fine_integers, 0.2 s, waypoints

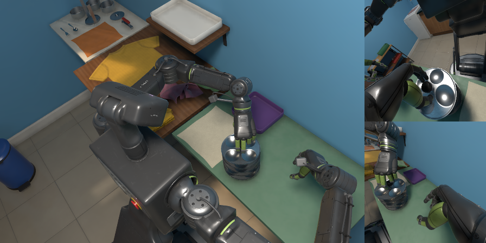R 383 -291 226, -22 45 -86, 90 43 -1, 23, tips 15 20 124, 15 74 126, 6 43 74, -10 40 66, -21 39 59. L 371 -67 179, 0 3 -100, 71 71 2, 42, tips 15 -18 124, 24 -75 125, 7 -75 125, -10 -41 63, -22 -40 57. Base. Camera -121 -529 1182, 33 55 -77, 72 -67 -18
38310,-29145,22553,-14265,-22522,-3804,2342,1530,2021,12428,1503,7407,12569,608,4318,7392,-955,3975,6602,-2141,3923,5935,37111,-6722,17935,-12004,-28895,-361,4172,1466,-1836,12400,2376,-7496,12537,660,-7522,12520,-985,-4114,6268,-2172,-3999,5684,0,0,0

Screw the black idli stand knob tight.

38292,-29171,22622,-14272,-22521,-3810,2310,1523,2040,12427,1495,7361,12569,590,4347,7332,-956,3978,6616,-2117,3984,5849,36919,-6749,18012,-5416,-30846,-261,4123,1480,-1792,12400,2377,-7483,12537,661,-7540,12547,-986,-4101,6426,-2164,-3987,5775,-11,9,2
